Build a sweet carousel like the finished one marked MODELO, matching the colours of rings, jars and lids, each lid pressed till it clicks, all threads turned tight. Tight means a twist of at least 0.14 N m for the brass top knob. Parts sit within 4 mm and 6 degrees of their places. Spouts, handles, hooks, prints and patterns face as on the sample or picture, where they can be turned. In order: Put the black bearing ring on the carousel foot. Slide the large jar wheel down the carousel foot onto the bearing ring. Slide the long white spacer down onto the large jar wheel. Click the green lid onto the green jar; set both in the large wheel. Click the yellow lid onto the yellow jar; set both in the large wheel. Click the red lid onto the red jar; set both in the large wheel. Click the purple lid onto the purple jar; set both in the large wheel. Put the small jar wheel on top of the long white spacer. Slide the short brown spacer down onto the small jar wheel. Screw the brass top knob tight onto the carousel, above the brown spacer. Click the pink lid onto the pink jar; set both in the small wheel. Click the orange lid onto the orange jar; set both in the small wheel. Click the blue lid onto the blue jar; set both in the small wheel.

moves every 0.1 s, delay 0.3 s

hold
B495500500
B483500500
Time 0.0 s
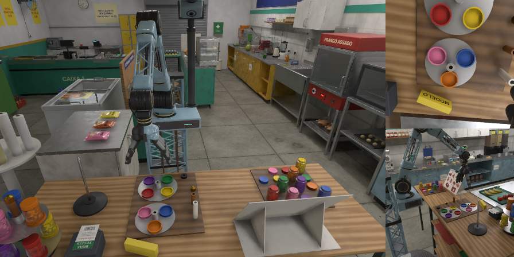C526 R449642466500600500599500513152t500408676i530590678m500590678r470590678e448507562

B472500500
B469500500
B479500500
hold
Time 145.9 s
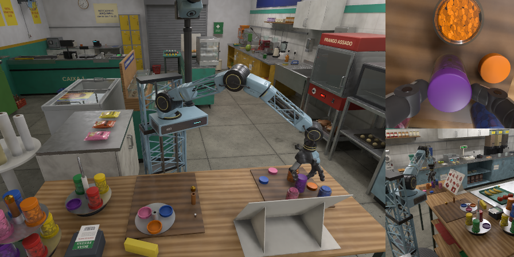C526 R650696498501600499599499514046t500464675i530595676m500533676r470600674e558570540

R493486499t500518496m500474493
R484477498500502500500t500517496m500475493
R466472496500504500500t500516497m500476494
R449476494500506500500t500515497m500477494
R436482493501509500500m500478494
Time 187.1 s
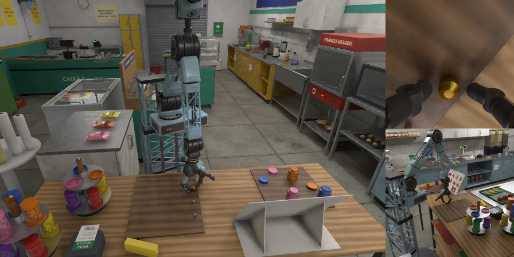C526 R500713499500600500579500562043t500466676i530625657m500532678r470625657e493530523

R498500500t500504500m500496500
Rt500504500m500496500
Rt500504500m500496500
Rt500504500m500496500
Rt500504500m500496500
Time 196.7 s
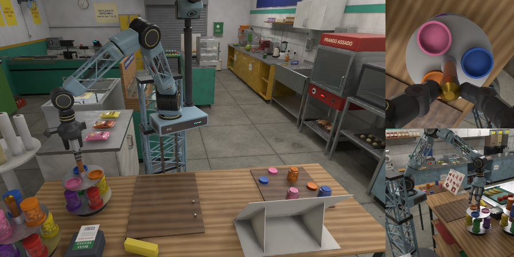C526 R364643477499600500453500588021t500476675i530603673m500521677r470595676e446517537

R501499500500550500500
R501499500500551500500
R501499500500551501500
R500500500500544501500
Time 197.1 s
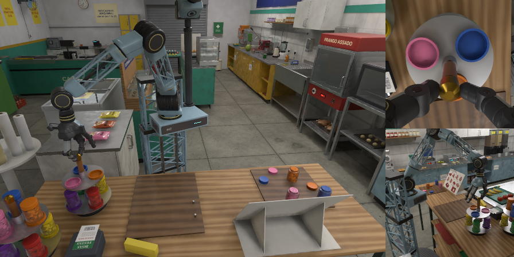C526 R364643477500600499529501596021t500476675i530603673m500521677r470595676e453521530

R500500500500535500500e516515480
R500499500500521500500
R500499500501509500500e508508490
R500499500
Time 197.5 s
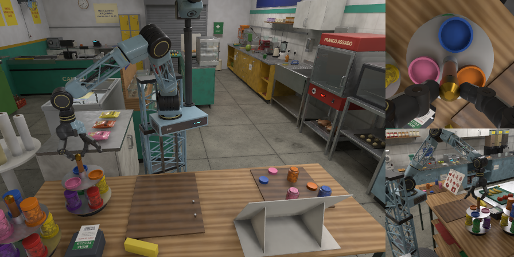C526 R364643477499600500576501565021t500476675i530603673m500521677r470595676e458524525

hold
hold
Rt500509497i500503498m500487496
R500500500499499500500t500502499i500501499m500497499
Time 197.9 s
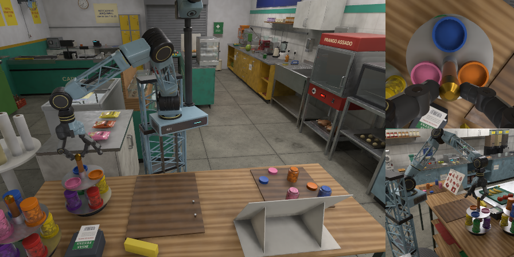C526 R364643477499600500584501554021t500476675i530603673m500521677r470595676e462528520

R500500500499498500500t500499500i500501500m500501500
R501500500500496500500
R501500500500488500500t500499500
R500500500500478500500t500499500m500501500
R500500501500466500500t500496500i500502499m500504500r500504498
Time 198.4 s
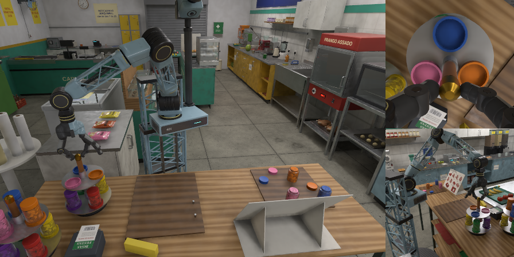C526 R364643477499600500583501555024t500475675i530601675m500522678r470595676e462527521

R499499501500458500500t500496500m500505500
R500500500500453500500t500497500i500503498r500505498
R500499500500451500500i500510493m500502500r500513493
R501500500500450500500i500512491r500516491
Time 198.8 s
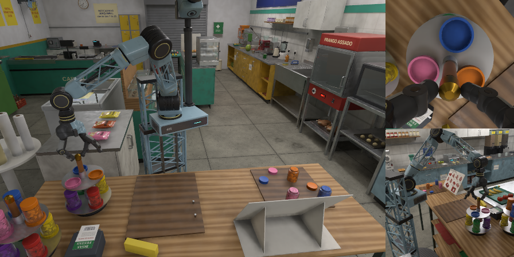C526 R364643477499600500558501581029t500472675i530605673m500525678r470596675e457524525

R500499500500449500500i500511492r500516490
R500500500500449500500i500514489r500514490
R500500500500450500500i500512490r500511491
R500500500500450499500i500510492r500508493
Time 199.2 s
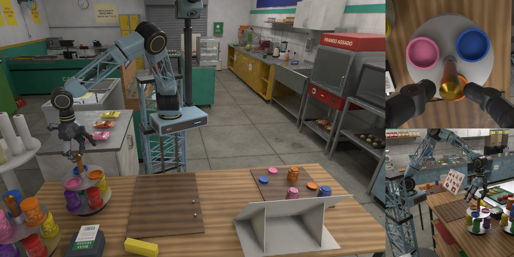C526 R364643477499600500493500600034t500470675i530611668m500528678r470610668e451519532

R500499500500451499500r500505496
R500500500500452500500i500505496
R501500500500452500500
R501500501500452500500
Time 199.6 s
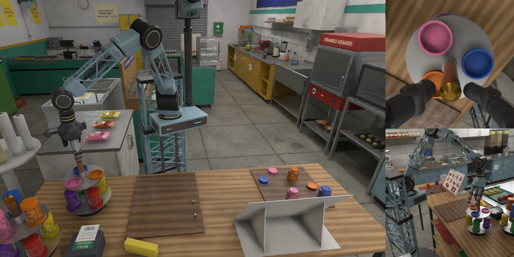C526 R364643477500600500429500571034t500470675i530621661m500528678r470623658e445517537

R500499501500452499500
R500500500500452499500
R500499500500452500500
R500500500499452500500
